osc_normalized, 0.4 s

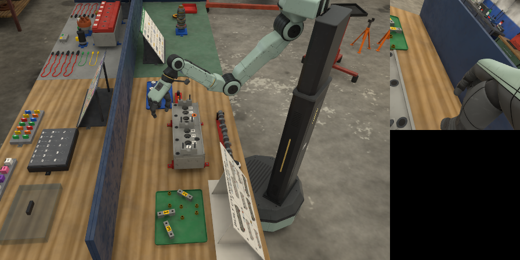R 434 575 216, 0 0 -100, 18 98 0, 34, tips 20 19 149, 19 93 150, 8 52 90, -14 48 79. Base. Camera -452 1496 1247, 44 -60 -67, -80 -60 2

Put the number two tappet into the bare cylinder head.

[0.505, -0.335, -0.255, 0.003, 0.000, 0.294, 0.41, 0.000, 0.000, 0.000, 0.000, 0.000, 0.000, 0.000, 0.000, 0.000, 0.000, 0.000, 0.000, 0.000, 0.000, 0.000]
